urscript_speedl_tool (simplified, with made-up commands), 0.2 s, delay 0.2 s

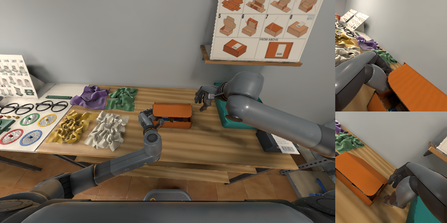R 152 378 359, -17 99 3, -16 -6 99, 31, tips 17 23 124, 26 71 125, 6 71 125, -15 71 121. L -86 488 406, 33 42 85, 90 13 -41, 0, tips 16 -35 124, 24 -52 125, 6 -49 123, -13 -48 120. Base. Head 0 50. Camera 1398, 0 77 64, 100 0 0

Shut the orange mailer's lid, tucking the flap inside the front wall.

right: speedl(in_tool([0.073, 0.024, 0.016, -0.34, -0.20, 0.16]), a=5)
right: rq_move(147)
right: set_thumb([0.000, 0.000, 0.000])
right: set_index([0.000, 0.000, 0.000])
right: set_middle([0.000, 0.000, 0.000])
right: set_ring([0.000, 0.000, 0.000])
left: speedl(in_tool([0.000, 0.000, 0.000, 0.00, 0.00, 0.00]), a=5)
left: rq_move(255)
left: set_thumb([0.000, 0.000, 0.000])
left: set_index([0.000, 0.000, 0.000])
left: set_middle([0.000, 0.000, 0.000])
left: set_ring([0.000, 0.000, 0.000])
set_base([0.000, 0.000, 0.00])
set_head([0.00, 0.00])
